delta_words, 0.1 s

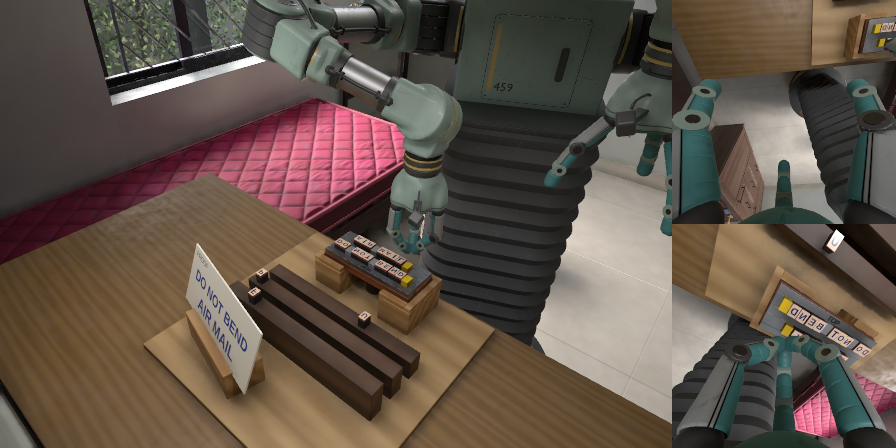R 136 508 654, 0 100 0, -75 0 67, 0, tips 0 -7 146, 6 5 147, -7 5 146. L 368 315 526, 0 100 0, -95 0 30, 142, tips 0 82 147, 71 -41 147, -71 -41 147. Base. Camera 659, 0 58 82, 100 0 0

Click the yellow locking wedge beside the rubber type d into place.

R left 1 down 1 near 2t500503499i496499498m504498498 L right 0
